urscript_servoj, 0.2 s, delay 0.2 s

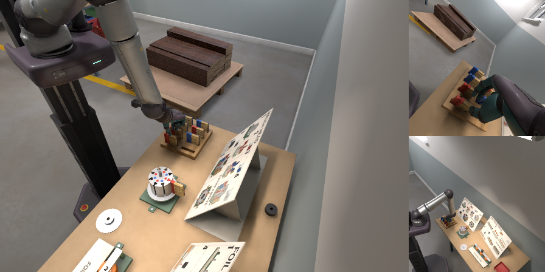R joints -10 69 8 103 -108 -31 17, 372 221 961, 0 0 -100, -29 96 1, 21, tips 15 29 125, 24 65 126, 6 65 126, -10 40 66, -22 39 59. Torso joints 968. Base. Camera 925 -215 1625, -46 54 -71, 74 67 3
servoj([-0.1783, 1.1969, 0.1447, 1.8054, -1.8920, -0.5465, 0.2948])
rq_move(200)
set_thumb([0.015, 0.029, 0.125])
set_index([0.024, 0.065, 0.126])
set_middle([0.006, 0.065, 0.126])
set_ring([-0.010, 0.040, 0.066])
set_little([-0.022, 0.039, 0.059])
set_torso([0.968])
set_base([0.000, 0.000, 0.0000])

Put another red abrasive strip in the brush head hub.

servoj([-0.1749, 1.2883, 0.1525, 1.7459, -1.8600, -0.5175, 0.2488])
rq_move(231)
set_thumb([0.015, 0.035, 0.125])
set_index([0.024, 0.059, 0.126])
set_middle([0.006, 0.059, 0.126])
set_little([-0.021, 0.039, 0.058])
